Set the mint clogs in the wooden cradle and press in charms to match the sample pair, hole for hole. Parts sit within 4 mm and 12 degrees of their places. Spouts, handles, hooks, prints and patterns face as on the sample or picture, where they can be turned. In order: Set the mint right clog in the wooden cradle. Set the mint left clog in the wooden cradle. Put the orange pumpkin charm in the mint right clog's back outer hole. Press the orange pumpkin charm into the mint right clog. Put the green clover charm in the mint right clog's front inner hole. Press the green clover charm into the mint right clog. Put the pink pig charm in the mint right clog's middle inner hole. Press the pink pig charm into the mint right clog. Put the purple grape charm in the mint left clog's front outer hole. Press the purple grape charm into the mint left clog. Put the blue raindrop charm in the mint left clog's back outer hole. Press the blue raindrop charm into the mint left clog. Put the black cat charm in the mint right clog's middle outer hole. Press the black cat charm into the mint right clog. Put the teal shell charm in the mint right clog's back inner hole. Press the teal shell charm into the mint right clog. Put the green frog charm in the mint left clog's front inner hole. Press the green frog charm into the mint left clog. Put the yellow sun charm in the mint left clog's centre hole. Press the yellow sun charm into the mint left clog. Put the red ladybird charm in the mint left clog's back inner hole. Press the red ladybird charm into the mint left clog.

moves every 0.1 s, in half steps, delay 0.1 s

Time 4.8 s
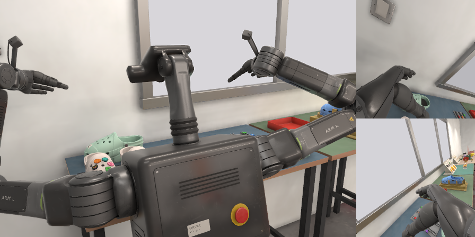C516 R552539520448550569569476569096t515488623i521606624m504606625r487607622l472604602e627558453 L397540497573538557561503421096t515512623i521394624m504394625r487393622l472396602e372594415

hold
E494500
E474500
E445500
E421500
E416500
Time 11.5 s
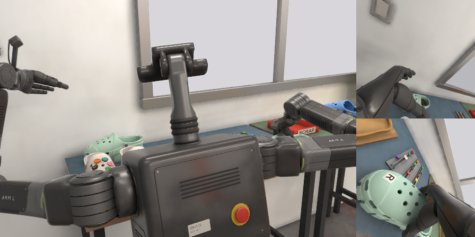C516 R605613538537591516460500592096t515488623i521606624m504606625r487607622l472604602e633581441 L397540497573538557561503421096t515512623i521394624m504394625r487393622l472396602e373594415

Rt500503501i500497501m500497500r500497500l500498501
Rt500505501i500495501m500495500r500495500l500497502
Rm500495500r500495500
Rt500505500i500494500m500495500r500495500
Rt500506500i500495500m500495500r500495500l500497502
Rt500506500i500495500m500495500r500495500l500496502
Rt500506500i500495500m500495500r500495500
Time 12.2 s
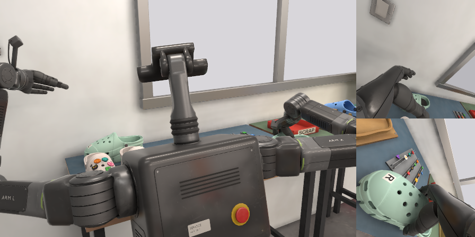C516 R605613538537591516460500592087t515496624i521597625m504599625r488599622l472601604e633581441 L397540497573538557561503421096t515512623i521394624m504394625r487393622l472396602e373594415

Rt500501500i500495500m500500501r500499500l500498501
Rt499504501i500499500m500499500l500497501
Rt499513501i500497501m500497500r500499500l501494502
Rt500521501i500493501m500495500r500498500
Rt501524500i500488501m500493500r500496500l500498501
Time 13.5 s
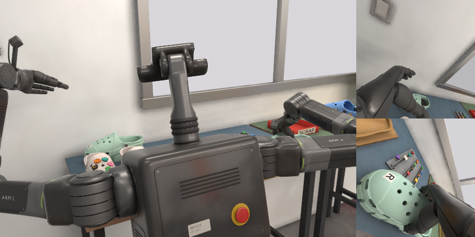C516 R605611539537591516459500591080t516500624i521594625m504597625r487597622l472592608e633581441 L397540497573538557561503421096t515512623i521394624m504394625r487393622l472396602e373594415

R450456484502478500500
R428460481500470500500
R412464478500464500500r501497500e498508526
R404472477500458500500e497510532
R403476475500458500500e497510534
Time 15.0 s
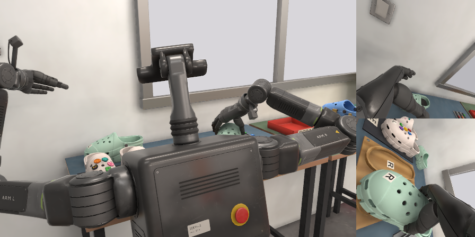C516 R542598525509591540402500522080t516500624i521594625m504597625r488597621l472592608e626582469 L397540497573538557561503421096t515512623i521394624m504394625r487393622l472396602e372594415

R402494477500458500500
R404496477500456500500e449496579
R404498477500456500500
R404496477500458502500
R406502479500460502500
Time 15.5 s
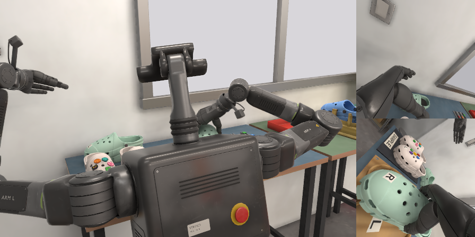C516 R518597521495591540401500487080t515500624i521594625m504597625r488597622l472592608e615582488 L397540497573538557561503421096t515512623i521394624m504394625r487393622l472396602e372594415

R412504480500462502500
R424510482500466500500
R438512484500472500500e451502541
R459518490502482500500
R477518492502488502500
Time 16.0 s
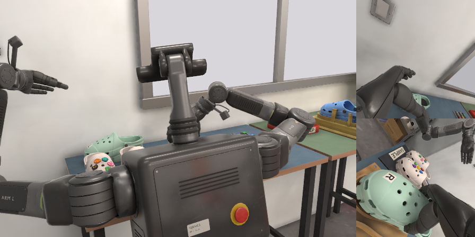C516 R499600517484592536408500460080t515500624i521594625m504597625r488597622l472592608e600583503 L397540497573538557561503421096t515512623i521394624m504394625r487393622l472396602e372594415

R493514495t500521500m499493500r500497500
hold
hold
hold
R500502500500498498500
R500506500501496496500
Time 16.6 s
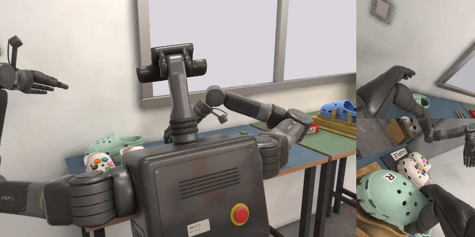C516 R497603516482591536410499457080t516500624i521594625m504597625r488597622l472592608e599584504 L397540497573538557561503421096t515512623i521394624m504394625r487393622l472396602e372594415

R502508500
R502508500
R502508498
R500510498
R500514498
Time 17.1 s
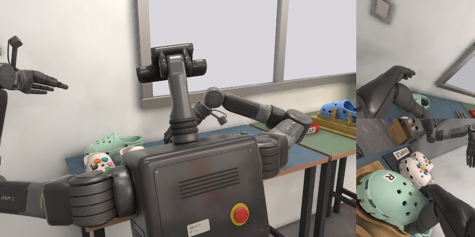C516 R497605516483592536411501455080t516500624i521594625m504597625r488597622l472592608e598584504 L397540497573538557561503421096t515512623i521394624m504394625r487393622l472396602e372594415

R502518498
R502518498
R502516498
R500508498
hold
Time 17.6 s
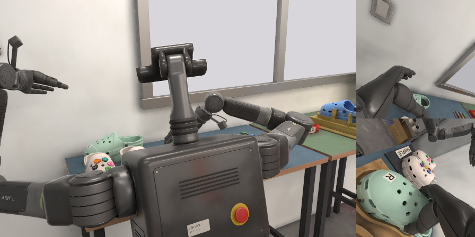C516 R497609517483592536411501455080t516500624i521594625m504597625r488597622l472592608e599586504 L397540497573538557561503421096t515512623i521394624m504394625r487393622l472396602e372594415

hold
R500500498t499511501i500494501m500496501r500498500
Rt501500500i500500501m500499500r500500501
Rt500499500i500501500m500501500r500501500l500501500
Rt500499500i500501500m500502500r500502500l500502499
Rt500499500i500502500m500503500r500503500l500503499
Rt500498500i500503500m500503500r500503500l500503499
Rt500492500i500506500m500507500r500507500l499510495
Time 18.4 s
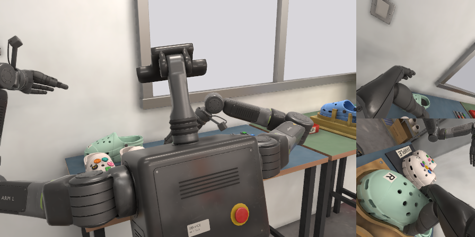C516 R497610516483592536411501455086t516497624i520596626m504599626r487599622l473593608e599586503 L397540497573538557561503421096t515512623i521394624m504394625r487393622l472396602e372594415

Rt500491499i500508499r500507500l500511494
Rl500507496
Rl499505497
Rt499500500
hold
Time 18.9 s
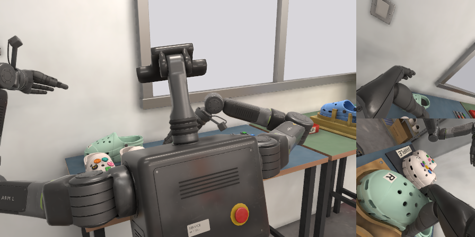C516 R497610516483592536411501455096t515488623i520604625m504606626r487607622l473601604e599586504 L397540497573538557561503421096t515512623i521394624m504394625r487393622l472396602e372594415

R500494498
R500488498
R500478498
R502466498
R498448500500504502500
R490428500500510502500
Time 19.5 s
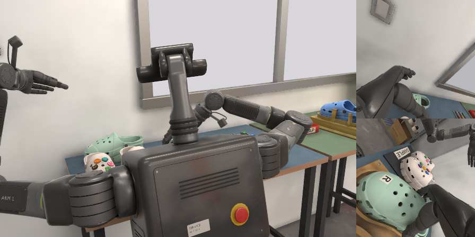C516 R497606516483592536411501455096t515488623i520604625m504606626r487607622l472601604e598585504 L397540497573538557561503421096t515512623i521394624m504394625r487393622l472396602e372594415

R473424504501520506500
R454436507505530509500e456464526
R444456510504538511500
R438468511506542513500
R436480510506542513500i501502499
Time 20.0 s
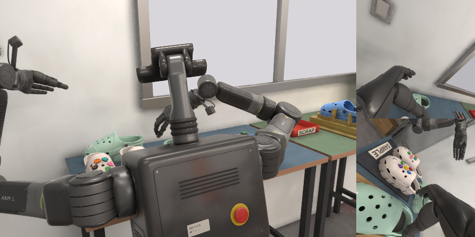C516 R488592518486590541403496475096t515488623i520604625m504606626r487607622l472601604e590578509 L397540497573538557561503421096t515512623i521394624m504394625r487393622l472396602e372594415

R436488510506542513500
R436494510504540513500
R436496510504542513500
R436498510506542513500
R436500510506542513500
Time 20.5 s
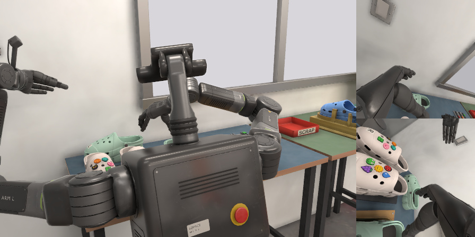C516 R473590522493587548401487509096t515488623i521602626m504606626r487607622l472601604e574574515 L397540497573538557561503421096t515512623i521394624m504394625r487393622l472396602e372594415

R433502512506542513500
R435504512504542513500e404482507
R435504512506542513500
R435504512506540513500
R435506512506540513500
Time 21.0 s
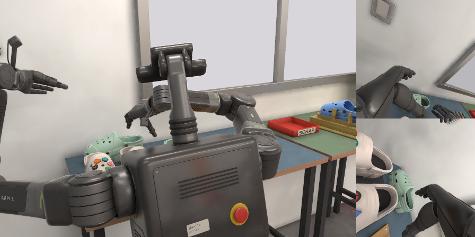C516 R457591525502585553412476541096t515488623i521602626m504606626r487607622l472601604e553570518 L396540497573538557561503421096t515512623i521394624m504394625r487393622l472396602e372594415

R435508514504542513500
R437506515504542513500
R437506515504542511500
R437506515506540511500
R437508517506540511500
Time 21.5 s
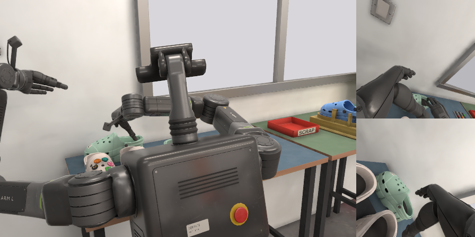C516 R441593529512584553434467567096t515488623i521602626m504606626r487607622l472601604e528570515 L396540497573538557561503421096t515512623i521394624m504394625r487393622l472396602e372594415

R440508519506538513500
R449508518504536511500e420494457
R461508516505528509500e437488462
R475506516503520507500e458486471
R488506512501512504500e478498484
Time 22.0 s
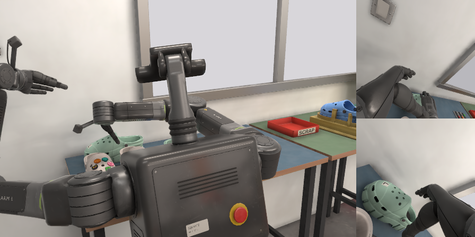C516 R429595533521583552459459581096t515488623i521602626m504606626r487607622l472601604e508569506 L396540497573538557561503421096t515512623i521394624m504394625r487393622l472396602e372594415

R497500508e489500492
Re496502497
hold
hold
hold
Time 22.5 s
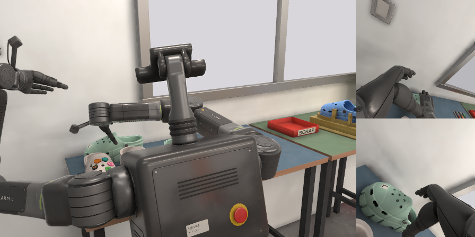C516 R428596535522583551462459583096t515488623i521602626m504606626r487607622l472601604e505568504 L396540497573538557561503421096t515512623i521394624m504394625r487393622l472396602e372594415

hold
hold
R504498501
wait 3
R500506512496500499500
R500514526488500496500
R498524542481498493500
R499528548475498490500
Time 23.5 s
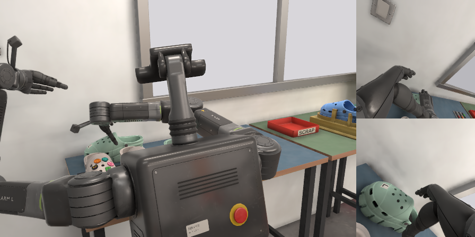C516 R427598538523585548461463585096t515488623i521602626m504606626r487607622l472601604e505569504 L396540497573538557561503421096t515512623i521394624m504394625r487393622l472396602e372594415

R499532546475498490500
R502530537477498490500
R504530527479498491500
R507528523479500491500
R507530519479500491500
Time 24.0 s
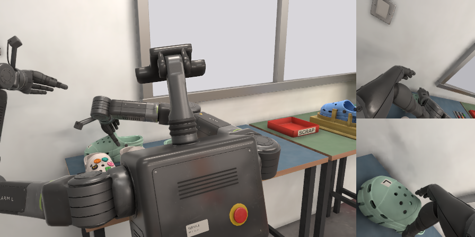C516 R427606547530590531458484589096t515488623i521602626m504606626r487607622l472601604e503573503 L396540497573538557561503421096t515512623i521394624m504394625r487393622l472396602e372594415

R509530518481500491500
R508526513485500494500
R509520509487500494500
R506510503
R504504501i500505498
